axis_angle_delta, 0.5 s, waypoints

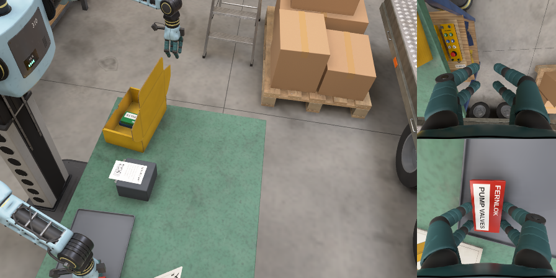R 462 -586 22, 3 -10 -99, -32 94 -10, 47, tips 19 -30 131, 19 33 131, -19 32 131, -19 -32 131. L 491 384 142, 5 -5 -100, 7 100 -5, 23, tips 19 20 131, 19 -19 131, -19 -19 131, -19 20 131. Base. Camera 789 -852 1135, -6 62 -78, 99 16 6

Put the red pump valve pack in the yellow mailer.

right position: 0.0 -0.1 1.5; rotation: -0.94 -0.22 -0.27 0.1; gripper: 2.9; thumb: 0.0 1.6 -0.4; index: 0.0 -2.6 -0.7; middle: 0.0 -2.5 -0.7; ring: 0.0 2.5 -0.7
left position: 0.0 0.0 0.0; rotation: 0.04 -1.00 -0.02 0.1; gripper: 2.3; thumb: 0.0 0.1 0.0; index: 0.0 0.0 0.0; middle: 0.0 0.0 0.0; ring: 0.0 0.0 -0.1
base: 0.0 0.0 0.0
